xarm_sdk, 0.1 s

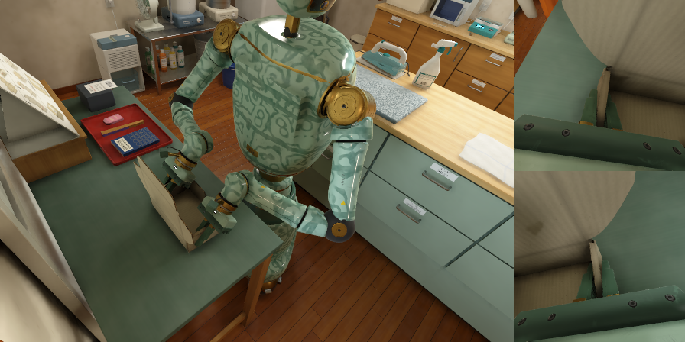R 466 -83 36, 71 -1 -70, -2 -100 0, 10. L 471 126 32, 71 -1 -70, -3 -100 -1, 9. Base. Camera 712 505 785, -54 -45 -71, -73 68 12
right.set_servo_cartesian([466.1, -82.9, 36.3, -179.7, -45.3, -1.6])
right.set_gripper_position(77)
left.set_servo_cartesian([470.9, 126.0, 32.2, -179.0, -45.5, -2.2])
left.set_gripper_position(70)
base.move(0.0, 0.0, 0.0)

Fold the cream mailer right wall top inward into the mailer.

right.set_servo_cartesian([467.4, -83.5, 31.8, -179.6, -45.7, -1.7])
right.set_gripper_position(40)
left.set_servo_cartesian([472.3, 125.5, 26.7, -178.6, -46.6, -2.5])
left.set_gripper_position(0)
base.move(0.1, 0.2, 0.0)
